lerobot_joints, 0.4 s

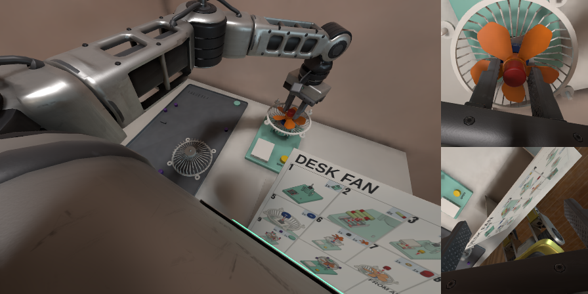R joints 158 55 -120 106 -48 108 -98, 325 -270 456, 0 0 -100, -58 -82 0, 110. L joints 88 6 -97 56 93 -83 -155, 549 29 144, 0 0 -100, 42 91 0, 34. Torso joints 424. Base. Head 32 57. Camera 99 37 503, 46 29 -84, 53 -85 0
{"right_j1.pos": 157.8, "right_j2.pos": 55.2, "right_j3.pos": -120.4, "right_j4.pos": 105.5, "right_j5.pos": -48.4, "right_j6.pos": 107.7, "right_j7.pos": -97.9, "right_grip.pos": 100, "left_j1.pos": 88.5, "left_j2.pos": 6.2, "left_j3.pos": -97.3, "left_j4.pos": 56.0, "left_j5.pos": 92.8, "left_j6.pos": -82.9, "left_j7.pos": -155.3, "left_grip.pos": 31, "t1.pos": 423.6, "forward.pos": 0.0, "left.pos": 0.0, "turn_left.pos": 0.0, "pan.pos": 32.1, "tilt.pos": 57.1}

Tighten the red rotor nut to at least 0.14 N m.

{"right_j1.pos": 158.0, "right_j2.pos": 54.8, "right_j3.pos": -120.2, "right_j4.pos": 104.8, "right_j5.pos": -48.1, "right_j6.pos": 108.2, "right_j7.pos": -98.1, "right_grip.pos": 100, "left_j1.pos": 89.1, "left_j2.pos": 6.2, "left_j3.pos": -97.5, "left_j4.pos": 56.1, "left_j5.pos": 93.3, "left_j6.pos": -83.2, "left_j7.pos": -103.5, "left_grip.pos": 31, "t1.pos": 419.4, "forward.pos": 0.0, "left.pos": 0.0, "turn_left.pos": 0.0, "pan.pos": 32.1, "tilt.pos": 57.1}
